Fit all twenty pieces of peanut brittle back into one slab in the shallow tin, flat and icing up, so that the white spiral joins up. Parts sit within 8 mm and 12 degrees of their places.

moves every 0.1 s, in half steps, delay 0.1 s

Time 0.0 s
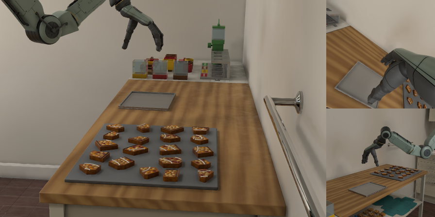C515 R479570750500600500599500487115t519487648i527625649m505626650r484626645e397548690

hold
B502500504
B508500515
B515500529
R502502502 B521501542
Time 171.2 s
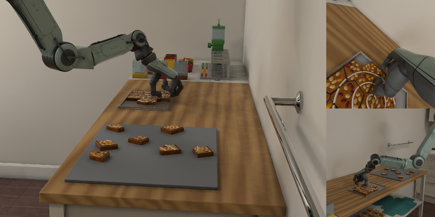C515 R503621747500600500600500500019t522529629i523582631m508553577r487551567e412569682

Rt500498500i500502500
Rt500499500i500502500m500499505r500499505
Rm500500507r500499506
Rm500500507r500499506
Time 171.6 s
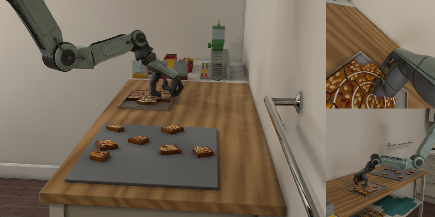C515 R503621747500600500600500500022t522528629i523584631m508553577r487550568e411569682

Rm500500507r500499507
Rm500500506r500499506
hold
R499490496t500497500i499503500r500500502
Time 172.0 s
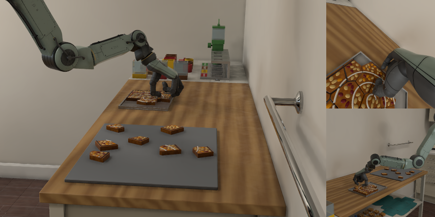C515 R503621747500600500600500500022t522528629i523585631m508552587r487549578e411569682

R500474488t500495500i499505500m500500501
R506468467i499505499
R510476436500498500500
R514490409500496500500
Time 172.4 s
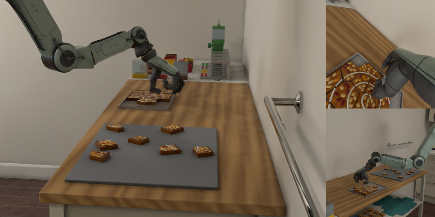C515 R504616741500600500600500500029t522523629i522589630m508553589r487549579e410571678

R518496391500494500500
R519500381500494500500
R518500379500494500500
R519500381500494500500
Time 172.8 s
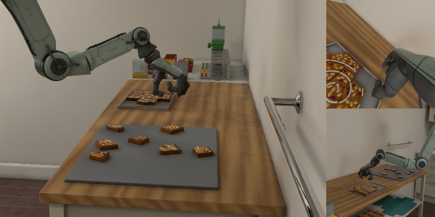C515 R508615720500600500600500504030t522523629i522590630m508553589r487549579e407575668

R519500381498494500500
R519502381498494500500
R519500381500496500500
R519500383500496500500
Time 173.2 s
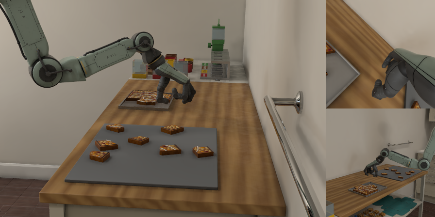C515 R512615694500600500600500509030t522523629i522590630m508553589r487549579e404578658

R519500381498494500500
R519500381498494500500
R519500381500494500500
R519500381498496500500
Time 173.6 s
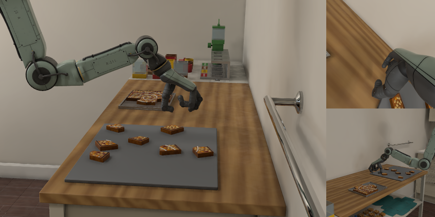C515 R517615667500600500599500513030t522523629i522590630m508553589r487549579e404578650

R521500380498496500500
R521500380498494500500
R519500381500494500500
R519498381500494498500
